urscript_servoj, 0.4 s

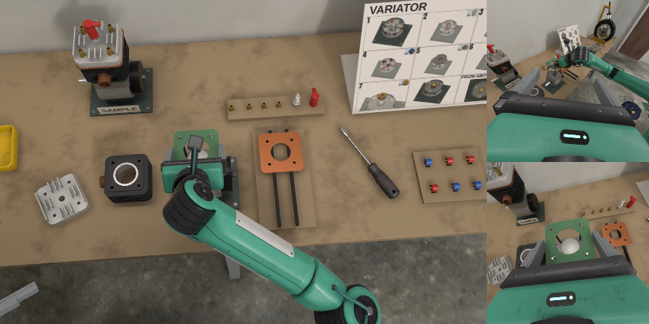R joints 65 34 -50 106 -147 89 49, 725 -188 229, 76 -1 -65, 0 -100 1, 95. L joints 66 23 -18 130 -110 89 23, 487 63 455, 52 -80 -30, -84 -54 -1, 110. Torso joints 555. Base. Camera 349 -267 1113, 37 -2 -93, -7 -100 -1
servoj([1.1302, 0.5932, -0.8709, 1.8453, -2.5691, 1.5535, 0.8576]) # right
rq_move(35) # right
servoj([1.1526, 0.3987, -0.3105, 2.2747, -1.9133, 1.5450, 0.3934]) # left
rq_move(0) # left
set_torso([0.555])
set_base([0.000, 0.000, 0.0000])

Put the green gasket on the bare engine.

servoj([1.1093, 0.5964, -0.8782, 1.8484, -2.5849, 1.5360, 0.8650]) # right
rq_move(58) # right
set_base([0.000, 0.000, -0.0002])
